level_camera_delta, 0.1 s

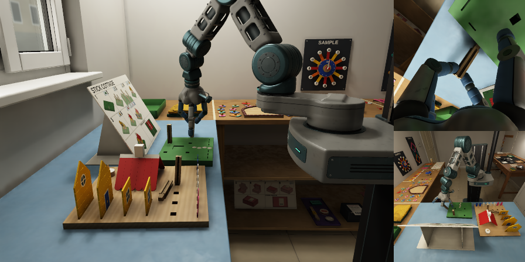R -21 297 1150, 0 96 30, -100 -2 7, 10, tips 0 -15 157, 97 0 156, 0 15 157, -97 0 156. Base. Camera 382, 0 29 96, 100 1 0

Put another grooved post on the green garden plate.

R500493488500500500490t500508496i500500500m500487493r501500500 B500500500
